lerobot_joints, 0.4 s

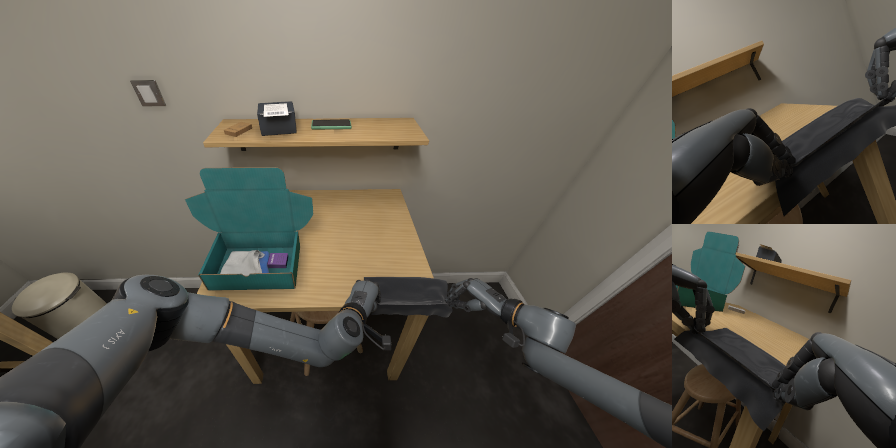R joints 1 69 -44 88 11 22 62, 523 -331 805, 28 45 -85, 85 29 43, 0, tips 16 40 124, 24 49 124, 6 52 127, -13 48 121. L joints 58 27 -106 89 -24 -54 132, 523 -112 806, 35 -33 -88, -88 20 -43, 0, tips 13 -41 124, 24 -49 125, 6 -51 125, -13 -47 121. Torso joints 689. Base. Head 0 42. Camera 134 0 1451, 74 0 -67, 0 -100 0
{"right_j1.pos": 1.4, "right_j2.pos": 68.8, "right_j3.pos": -43.6, "right_j4.pos": 88.1, "right_j5.pos": 10.6, "right_j6.pos": 22.3, "right_j7.pos": 62.3, "right_grip.pos": 0, "right_thumb_x.pos": 15.5, "right_thumb_y.pos": 40.0, "right_thumb_z.pos": 124.3, "right_index_x.pos": 23.6, "right_index_y.pos": 48.7, "right_index_z.pos": 124.4, "right_middle_x.pos": 5.6, "right_middle_y.pos": 51.6, "right_middle_z.pos": 126.5, "right_ring_x.pos": -12.6, "right_ring_y.pos": 48.0, "right_ring_z.pos": 121.3, "left_j1.pos": 58.2, "left_j2.pos": 27.1, "left_j3.pos": -106.1, "left_j4.pos": 88.6, "left_j5.pos": -24.3, "left_j6.pos": -54.1, "left_j7.pos": 131.9, "left_grip.pos": 0, "left_thumb_x.pos": 13.4, "left_thumb_y.pos": -41.2, "left_thumb_z.pos": 123.9, "left_index_x.pos": 23.7, "left_index_y.pos": -49.3, "left_index_z.pos": 124.6, "left_middle_x.pos": 5.6, "left_middle_y.pos": -51.1, "left_middle_z.pos": 125.3, "left_ring_x.pos": -12.6, "left_ring_y.pos": -47.2, "left_ring_z.pos": 120.5, "t1.pos": 689.4, "forward.pos": 0.0, "left.pos": 0.0, "turn_left.pos": 0.0, "pan.pos": 0.0, "tilt.pos": 42.0}

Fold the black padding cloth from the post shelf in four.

{"right_j1.pos": -1.0, "right_j2.pos": 69.2, "right_j3.pos": -42.0, "right_j4.pos": 89.7, "right_j5.pos": 10.8, "right_j6.pos": 21.9, "right_j7.pos": 61.3, "right_grip.pos": 0, "right_thumb_x.pos": 21.2, "right_thumb_y.pos": 72.0, "right_thumb_z.pos": 108.9, "right_index_x.pos": 22.3, "right_index_y.pos": 31.8, "right_index_z.pos": 116.4, "right_middle_x.pos": 5.6, "right_middle_y.pos": 39.4, "right_middle_z.pos": 120.1, "right_ring_x.pos": -12.7, "right_ring_y.pos": 48.2, "right_ring_z.pos": 121.3, "left_j1.pos": 58.5, "left_j2.pos": 27.4, "left_j3.pos": -107.1, "left_j4.pos": 89.8, "left_j5.pos": -24.4, "left_j6.pos": -55.2, "left_j7.pos": 132.4, "left_grip.pos": 0, "left_thumb_x.pos": 20.7, "left_thumb_y.pos": -71.7, "left_thumb_z.pos": 109.8, "left_index_x.pos": 21.8, "left_index_y.pos": -30.9, "left_index_z.pos": 116.1, "left_middle_x.pos": 5.6, "left_middle_y.pos": -41.7, "left_middle_z.pos": 120.0, "left_ring_x.pos": -12.7, "left_ring_y.pos": -47.8, "left_ring_z.pos": 120.9, "t1.pos": 689.2, "forward.pos": 0.2, "left.pos": 0.0, "turn_left.pos": 0.0, "pan.pos": -0.1, "tilt.pos": 42.0}
